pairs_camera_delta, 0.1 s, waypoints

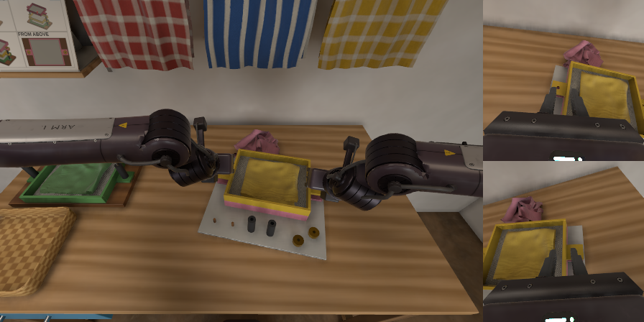R 213 48 590, 2 0 100, 99 16 -2, 27. L -60 3 599, 16 -2 99, 99 2 -15, 27. Base. Head 0 47. Camera 595, 0 -68 -73

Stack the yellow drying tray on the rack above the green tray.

R: position x=-6 y=+6 z=+13 rotation rx=+3.7 ry=+7.2 rz=-0.5 | L: position x=+25 y=+12 z=+36 rotation rx=+3.5 ry=-0.2 rz=+6.5 | base forward=+0 left=+0 turn_left=+0.0 | head pan=+0.2 tilt=+0.4
